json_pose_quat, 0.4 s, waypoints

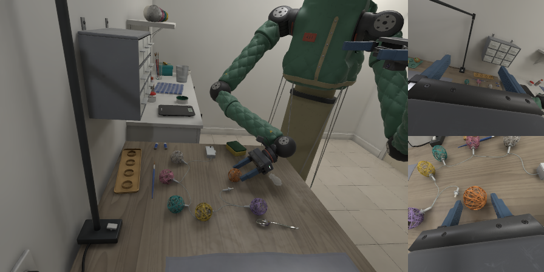R 779 7 39, 68 -50 -53, -60 -80 -1, 65. L 803 266 540, 70 -71 -7, -71 -70 5, 110. Camera 1479 322 557, -72 -53 -44, -62 78 10
{"right": {"position": [0.779, 0.007, 0.039], "rotation": [0.148, 0.828, -0.281, 0.462], "gripper": 0.065}, "left": {"position": [0.803, 0.266, 0.540], "rotation": [0.281, 0.682, -0.267, 0.621], "gripper": 0.110}}

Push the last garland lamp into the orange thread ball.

{"right": {"position": [0.794, -0.004, 0.029]}, "left": {"rotation": [0.280, 0.682, -0.267, 0.621]}}
